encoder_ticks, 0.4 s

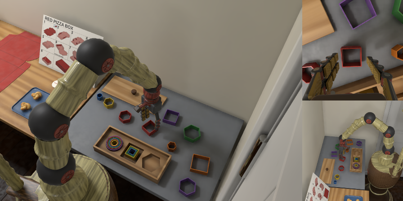R joints 21 11 39 97 0 33 8, 498 -176 71, -2 0 -100, -48 -88 1, 72. Torso joints 266. Base. Camera -272 -452 1253, 59 21 -78, 34 -94 0
2283,2174,2496,3151,2044,2427,2142,72,266,0,0,2048

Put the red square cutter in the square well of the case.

2280,2185,2505,3148,2045,2407,2143,72,266,0,0,2048
